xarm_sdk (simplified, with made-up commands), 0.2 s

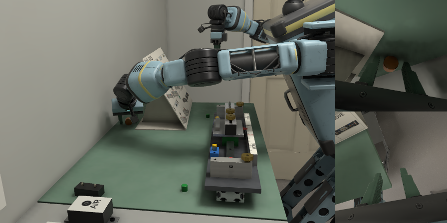R 370 -380 1067, 0 0 -100, -13 -99 0, 36. L 698 44 881, 21 -61 -76, 95 32 0, 44. Base. Camera 326 1205 1268, 17 -94 -28, -98 -17 -3
right.set_servo_cartesian([369.8, -380.0, 1067.2, 179.9, -0.1, -7.3])
right.set_gripper_position(280)
left.set_servo_cartesian([698.2, 44.0, 880.8, -179.9, 40.3, 108.8])
left.set_gripper_position(342)
base.move(0.0, 0.0, 0.0)

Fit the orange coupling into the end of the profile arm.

right.set_servo_cartesian([369.8, -380.1, 1067.0, 180.0, -0.1, -7.3])
left.set_servo_cartesian([698.4, 43.9, 880.9, -179.9, 40.3, 108.8])
left.set_gripper_position(33)
base.move(0.0, 0.1, 0.0)
